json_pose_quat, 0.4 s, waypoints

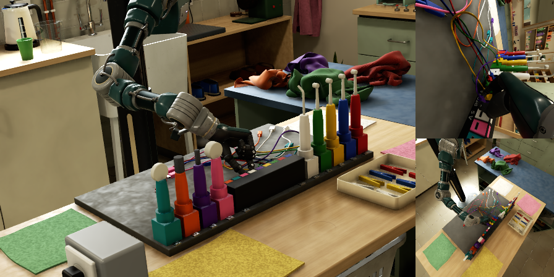R 371 -617 64, 45 -38 -81, 61 79 -3, 3, tips 16 34 124, 16 59 125, 6 45 63, -11 43 56, -22 42 51. Base. Camera 585 -2125 710, -19 92 -34, 98 17 -8
{"arm": {"position": [0.371, -0.617, 0.064], "rotation": [0.289, 0.302, 0.901, -0.113], "gripper": 0.003, "thumb": [0.016, 0.034, 0.124], "index": [0.016, 0.059, 0.125], "middle": [0.006, 0.045, 0.063], "ring": [-0.011, 0.043, 0.056], "little": [-0.022, 0.042, 0.051]}, "base": [0.000, 0.000, 0.000]}

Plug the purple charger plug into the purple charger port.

{"arm": {"position": [0.373, -0.620, 0.064], "rotation": [0.290, 0.303, 0.901, -0.110], "gripper": 0.000, "thumb": [0.018, 0.059, 0.113], "index": [0.020, 0.034, 0.114], "ring": [-0.010, 0.042, 0.056], "little": [-0.021, 0.040, 0.052]}}
